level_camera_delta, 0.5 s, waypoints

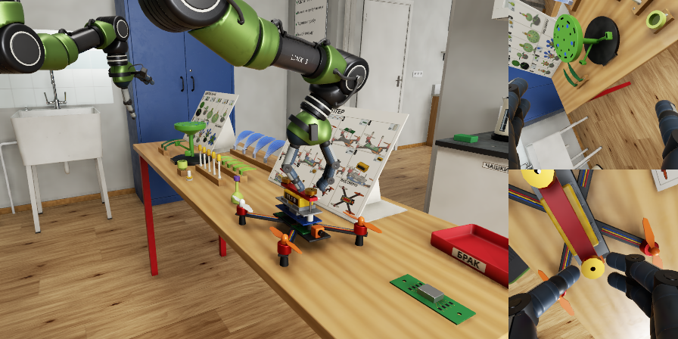R 119 229 690, 7 100 0, 99 -7 7, 27, tips 0 -23 146, 12 22 147, -12 22 146. L -390 83 1200, 21 70 68, -21 72 -66, 126, tips 0 75 145, 12 -74 147, -12 -74 147. Base. Camera 1148, 0 27 96, 100 1 0

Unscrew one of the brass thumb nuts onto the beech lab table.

R500504500504652505501t500500500i500500500m500500500 L500500500500500500500 B500500500
